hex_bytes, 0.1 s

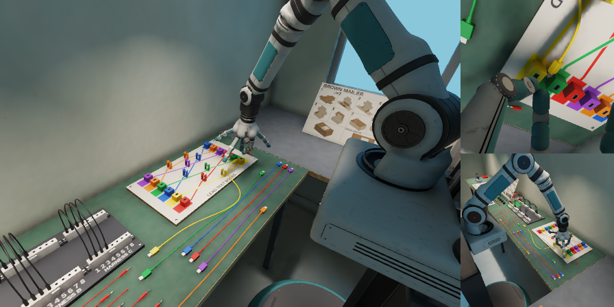R 87 517 847, -4 99 11, -55 -11 83, 73, tips 0 -11 147, 112 -36 129, 70 96 129, 3 3 141, -112 -36 129. Base. Camera 1367, 4 54 84, 100 -7 0

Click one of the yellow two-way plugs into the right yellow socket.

8147F37FC7BC7CA9318B7800800800800800800800800800800800800800800800800800800
